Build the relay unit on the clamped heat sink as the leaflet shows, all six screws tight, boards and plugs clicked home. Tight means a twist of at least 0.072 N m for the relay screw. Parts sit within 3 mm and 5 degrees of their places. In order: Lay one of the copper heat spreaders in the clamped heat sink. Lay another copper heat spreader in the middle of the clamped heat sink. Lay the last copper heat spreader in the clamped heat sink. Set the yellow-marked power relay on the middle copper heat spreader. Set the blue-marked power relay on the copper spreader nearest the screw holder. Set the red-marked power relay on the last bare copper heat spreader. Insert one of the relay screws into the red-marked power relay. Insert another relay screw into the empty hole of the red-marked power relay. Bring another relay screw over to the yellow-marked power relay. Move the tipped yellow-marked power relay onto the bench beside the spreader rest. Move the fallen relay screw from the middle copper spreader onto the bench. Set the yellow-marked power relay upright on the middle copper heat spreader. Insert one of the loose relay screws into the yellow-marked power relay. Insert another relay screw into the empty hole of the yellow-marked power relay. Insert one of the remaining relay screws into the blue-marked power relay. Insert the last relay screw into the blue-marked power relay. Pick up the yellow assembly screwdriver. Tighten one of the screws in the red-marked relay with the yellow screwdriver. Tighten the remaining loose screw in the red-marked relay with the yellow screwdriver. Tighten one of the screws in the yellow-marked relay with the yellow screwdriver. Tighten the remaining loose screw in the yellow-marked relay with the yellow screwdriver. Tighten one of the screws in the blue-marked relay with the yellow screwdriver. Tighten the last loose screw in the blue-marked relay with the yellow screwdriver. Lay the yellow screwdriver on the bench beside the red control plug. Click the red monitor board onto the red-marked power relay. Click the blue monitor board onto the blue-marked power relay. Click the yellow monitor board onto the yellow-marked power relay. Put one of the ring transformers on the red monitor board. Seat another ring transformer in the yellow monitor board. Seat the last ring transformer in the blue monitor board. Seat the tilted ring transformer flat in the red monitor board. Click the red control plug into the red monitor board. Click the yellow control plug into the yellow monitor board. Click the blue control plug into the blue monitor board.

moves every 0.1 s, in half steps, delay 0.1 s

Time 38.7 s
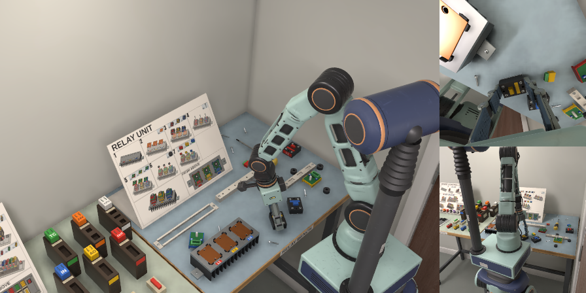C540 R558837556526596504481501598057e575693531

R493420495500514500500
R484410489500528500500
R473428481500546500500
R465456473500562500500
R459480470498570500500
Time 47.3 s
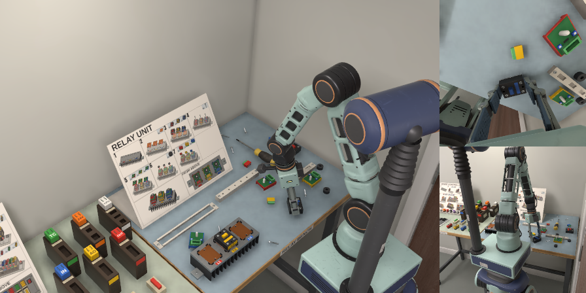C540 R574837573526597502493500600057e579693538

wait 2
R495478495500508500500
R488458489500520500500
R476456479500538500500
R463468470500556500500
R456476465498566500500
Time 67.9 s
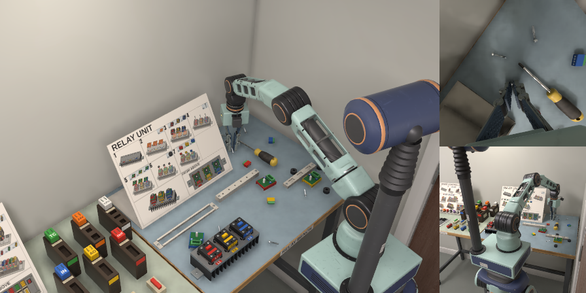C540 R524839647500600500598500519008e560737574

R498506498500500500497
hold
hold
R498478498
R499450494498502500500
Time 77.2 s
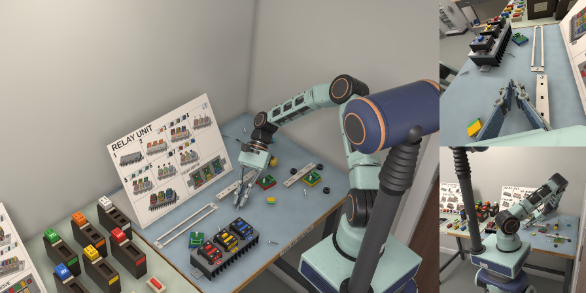C540 R529839576470564430408500540008e605735590

hold
hold
R502480500
R499456496505500497500
R483434480516502493500
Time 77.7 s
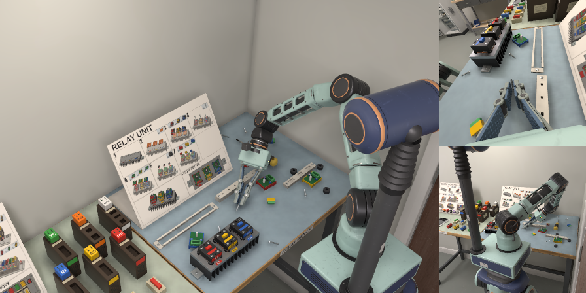C540 R529836576470565430408500540008e606734590

R468428465527502489500
R453440448538502481500
R445458436545502476500
R439468427552502475500
R441476427552504475500
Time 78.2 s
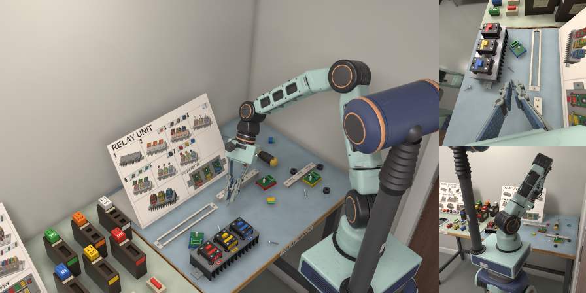C540 R518821563480588456409501542008e596707569

R445478426550504475500
R452478423548504475500
R461478417547504477500
R470476411545504476500
R482474405543504478500
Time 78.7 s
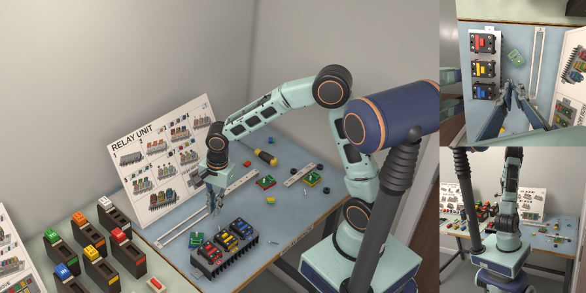C540 R506815542501600500411500545008e577693537

R490476402541504479500
R499478402539504479500
R503480401536504481500
R505488403534506480500
R505500409530506479500
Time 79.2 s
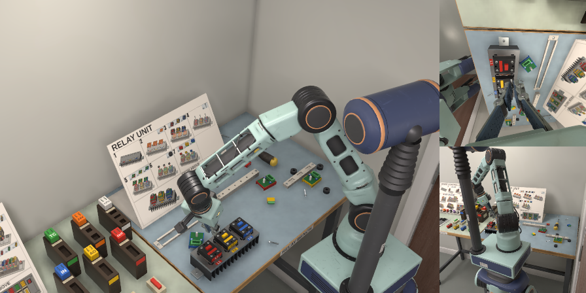C540 R505809516519591536413499549008e562696516

R503518431521502484500
R503532466512500492500
R502528488
hold
R500502500
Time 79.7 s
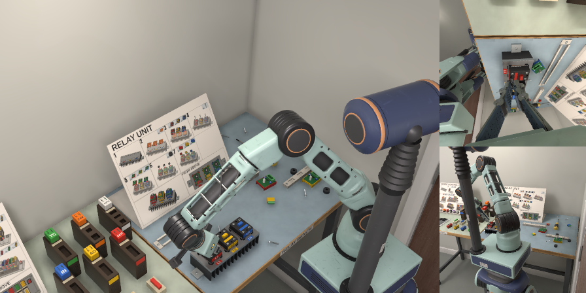C540 R506813504528582549414500550008e549706505

hold
hold
R500506500
R502512500
R502514502
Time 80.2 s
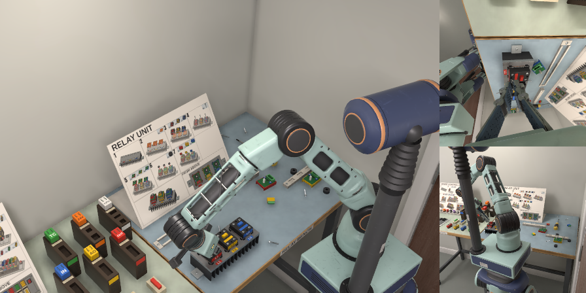C540 R506814504528583548414500550008e549706505

R502512502
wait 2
R500500500
R500494500
hold
R498500502
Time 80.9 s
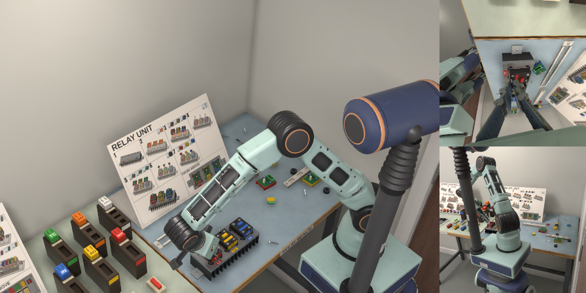C540 R506815504528583548414500550008e549706505

R498508502
R500512502
R502508502
hold
hold
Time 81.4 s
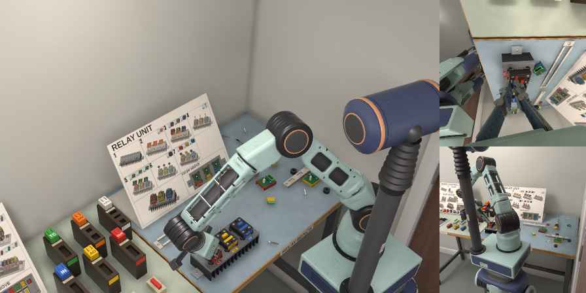C540 R506816505528583548414500550008e548707505

R500510498
R498518498
hold
hold
R500500500
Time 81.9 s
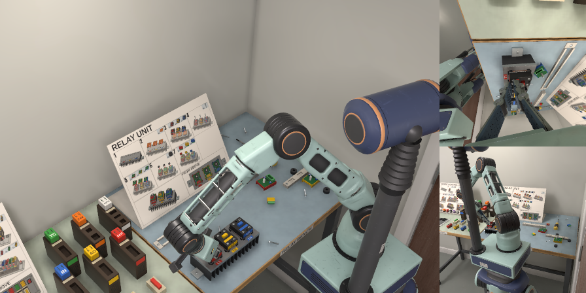C540 R506819504528583548414500550008e547708505

hold
R500500500500500500514
hold
hold
hold
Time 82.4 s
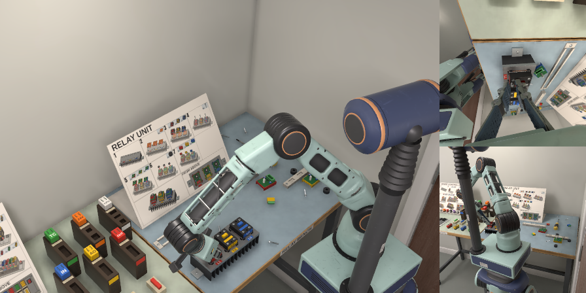C540 R506819504528583548414500550021e547708505

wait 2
R500498500
R500484500
R500470500
R500464500
R500470500
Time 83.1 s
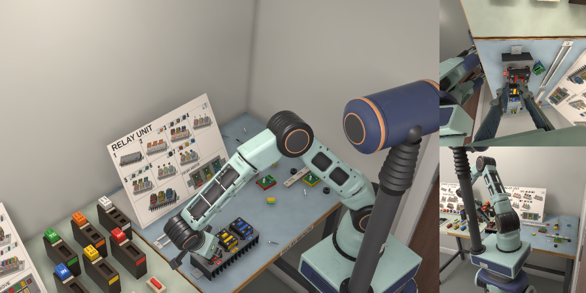C540 R506814504528583548414500550022e548707505

R500482500
hold
hold
hold
R504504523493492505496
R507506548484482509500
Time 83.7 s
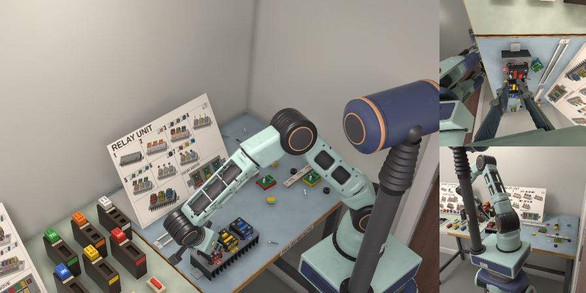C540 R506811504528583548414500550022e550705505

R514506574473472511500
R514508586467464514500
R516510597465460514500
R516510595464460509500
R514516594462460507500
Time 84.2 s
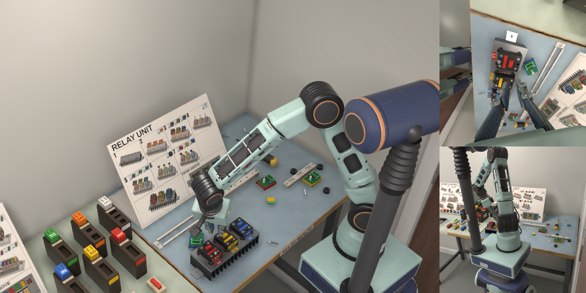C540 R509814524508595531403500525018e569693519

R515524592464462505500
R515544582469466502500
R510560563476474499500
R506560534486484499500
R504548513
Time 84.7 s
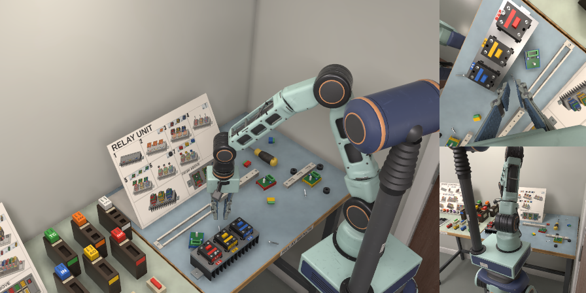C540 R512823546500600502400500493018e577694539

R502526500
hold
hold
hold
hold
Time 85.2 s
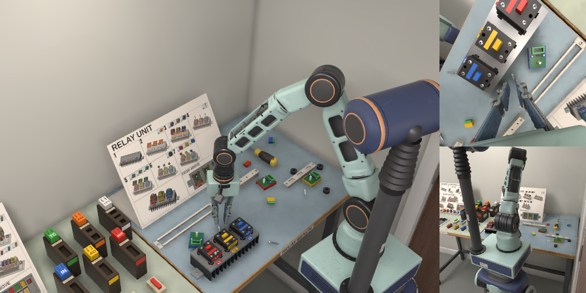C540 R513830548500600500400500490018e574697543

R498518498
R496536497500502498500
R494542497
R496536499
R500528500502500502500
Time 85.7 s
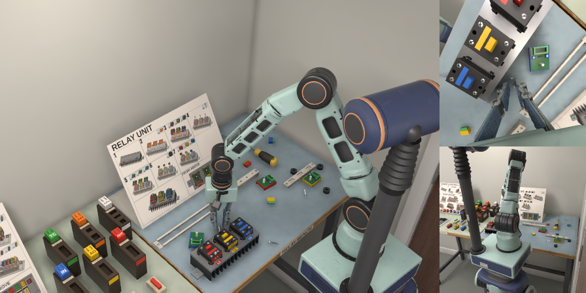C540 R512837547501600500400501491018e570700545

R502522500
R500512498
hold
hold
R500510498500500500491
R500508500502500500491
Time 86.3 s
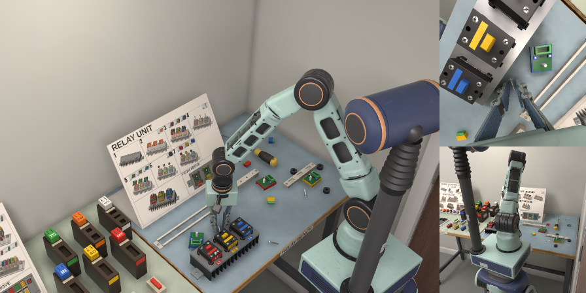C540 R512839547500600501400500491018e568702545

R500508500502500500491
R498508500500500500493
R498506500
R498506500500500500495
hold
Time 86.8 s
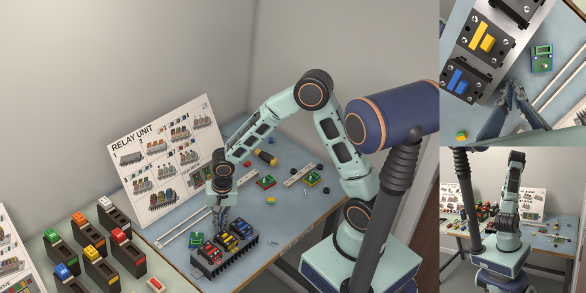C540 R512840547500600501400500491005e567702545

hold
R500486508500506500500
R500468522500514500500
R498468553500532500500
R500480582500550500500
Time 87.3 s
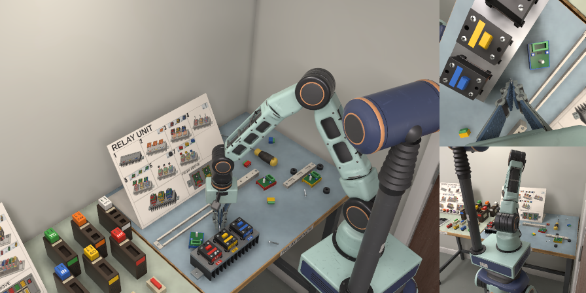C540 R512836550500600501400500496002e570701545

R510492594498560500500
R530498589498564502500
R555498572500566500500
R575498555502564500500
R584502539502558500500
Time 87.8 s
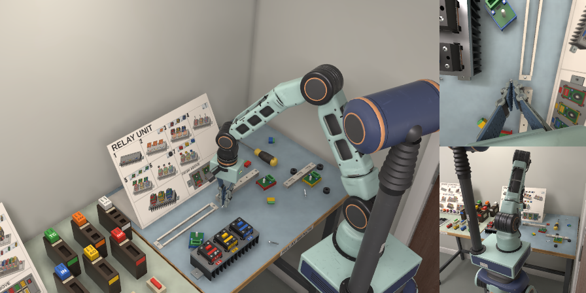C540 R518834572500600499413500549002e574701550

R582506528500550500500
R560516518500534498500
R531526508500518498500
R512528502
R502524500
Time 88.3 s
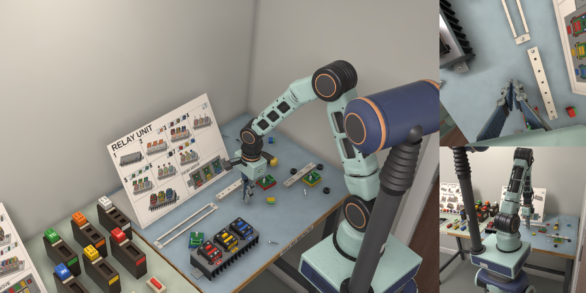C540 R535837579499600500438500579002e580698550

R500514500
hold
hold
R498504500500500500516
hold
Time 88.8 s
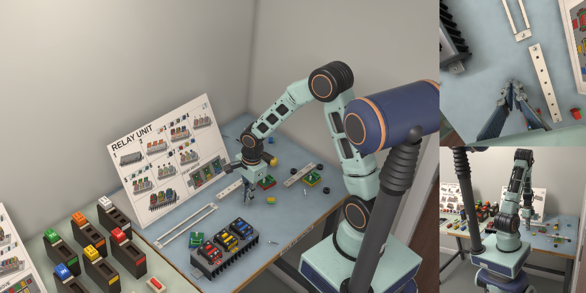C540 R536840579500600500439500579002e579699551

hold
hold
hold
hold
hold
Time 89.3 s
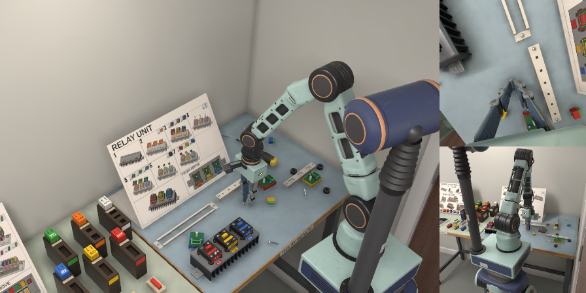C540 R535839579500600500439500579019e579699551

hold
hold
hold
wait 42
R498482500498504500500
R498460498498512500500
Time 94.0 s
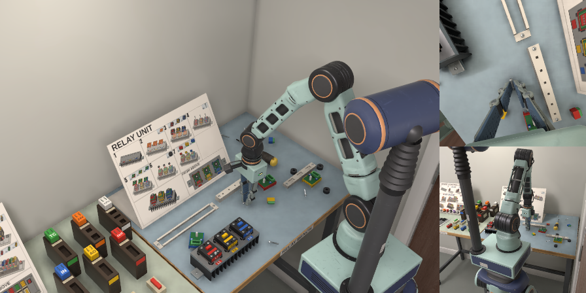C540 R535839579500600500439500579020e579699551

R493456497500536500500
R489472492500558500500
R487486491500568500500
R489492492500572500500
R490494490500572500500
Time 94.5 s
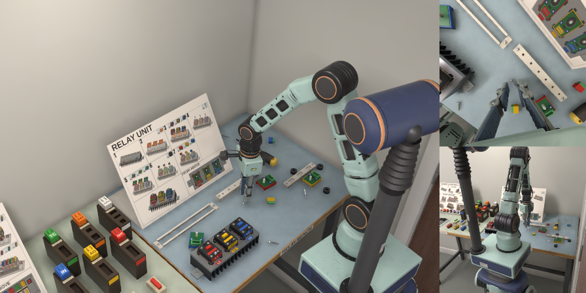C540 R533831577500600500480500598022e580695544

R487496491500572500500
R487496491500572500500
R487494491500572500500
R489494492500572500500
R489494492502572502500
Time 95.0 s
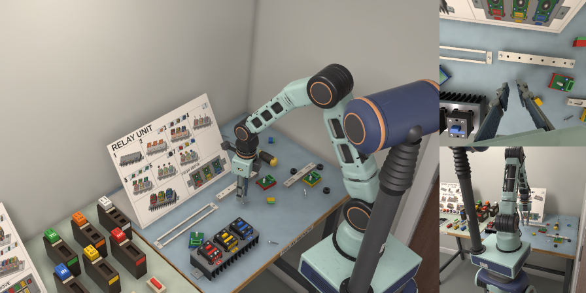C540 R530830575500600500545500589022e576694539

R487494491507572507500
R487494491512568511500
R489494492518568512500
R491494494524566511500
R491496496529562510500
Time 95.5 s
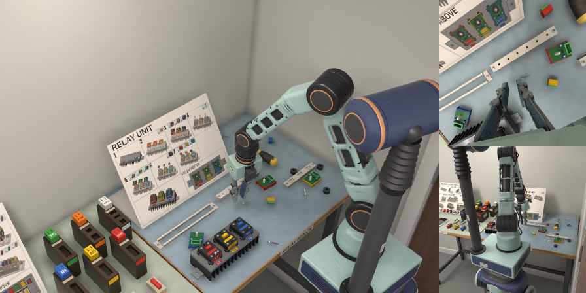C540 R527828573494599512591500542022e574692529

R491496494529558508500e468506423
R491494494532556504500e460514423
R491494494533558500500e447524416
R489494496533560496500
R489494494536562493500
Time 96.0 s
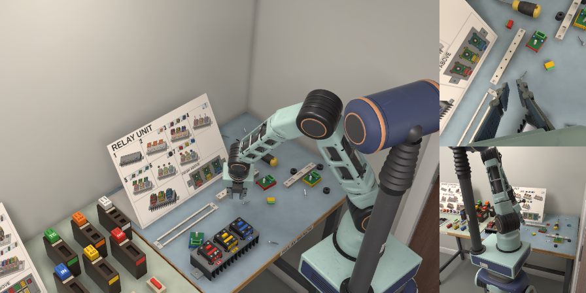C540 R525827571505591540599500489022e565694509

R491492494536564491500
R491494492533562486500
R495498493530562481500
R497502493527560479500
R504512499520550481500
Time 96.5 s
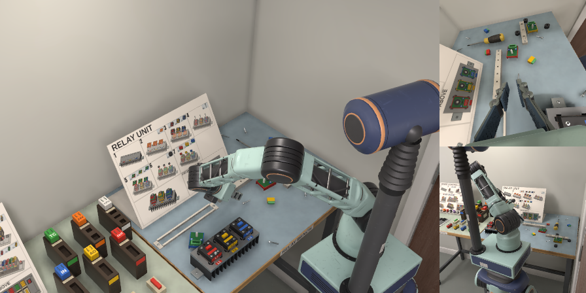C540 R523825570544573552577500436022e544714490

R511526506512532488500
R515526509505516493500
R509512504
R502502500500500500500
hold
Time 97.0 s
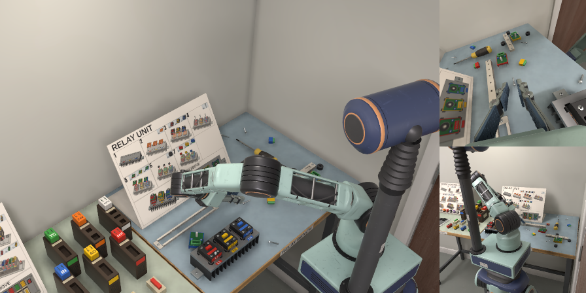C540 R525830571561564547561500421022e532730492

hold
hold
R511514508500502500500
R522530514
R525540519
R521538516
